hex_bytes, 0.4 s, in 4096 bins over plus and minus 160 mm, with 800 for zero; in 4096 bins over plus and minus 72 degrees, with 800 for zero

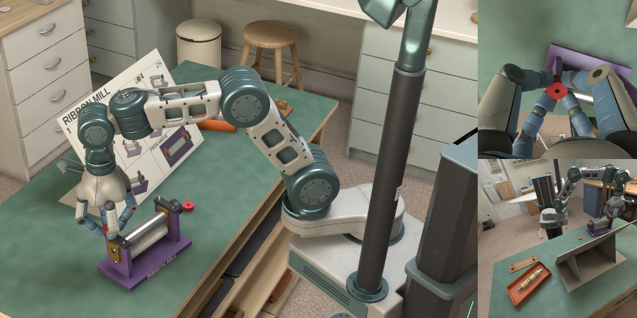R -260 955 1055, 0 100 0, 92 0 39, 21, tips 0 -20 157, 20 0 157, 0 20 157, -20 0 157. Base. Camera 1090, 1 59 81, 100 -2 0

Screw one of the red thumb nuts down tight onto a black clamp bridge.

8008018017FE80072BE0980076F83E8F08008738008D486771D80086D800800800
